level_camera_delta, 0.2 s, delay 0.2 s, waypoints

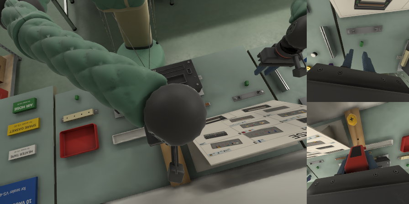R 13 419 56, 0 100 -1, -97 0 -25, 42. L 392 562 321, 0 100 0, -100 0 7, 28. Camera 665, -8 94 34, 100 8 0

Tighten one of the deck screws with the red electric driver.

R512486612500500500490 L499500500500499500500
